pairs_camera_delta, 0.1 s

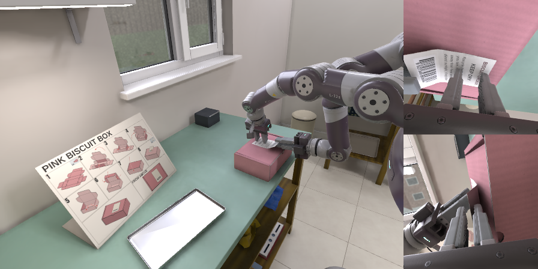R 329 33 932, -73 -11 67, 20 91 37, 14. L 269 19 985, 34 62 70, -76 -26 60, 28. Base. Camera 600, -8 -88 -47

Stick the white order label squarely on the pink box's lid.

R: position x=+10 y=+2 z=-8 | L: position x=+2 y=+10 z=+4 rotation rx=-0.6 ry=+0.2 rz=-0.2 grip=+1 | base forward=+0 left=+0 turn_left=+0.0
